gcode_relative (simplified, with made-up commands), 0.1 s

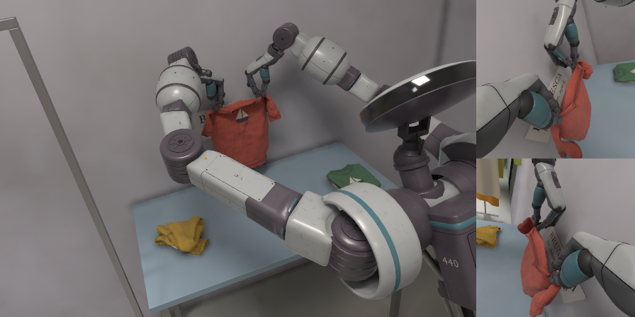R 917 -10 431, 1 1 -100, 72 69 2, 0, tips 21 48 154, 31 64 155, 6 63 153. L 937 170 426, 1 -1 -100, -57 82 -1, 0, tips 22 -48 154, 29 -67 155, 5 -62 154. Base. Camera -385 609 1030, 80 -30 -53, -42 -90 -13

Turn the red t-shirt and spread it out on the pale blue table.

T1 G91 G1 X-0.8 Y0.3 Z0.5 A-0.1 B-0.1 C0.2 S0.0
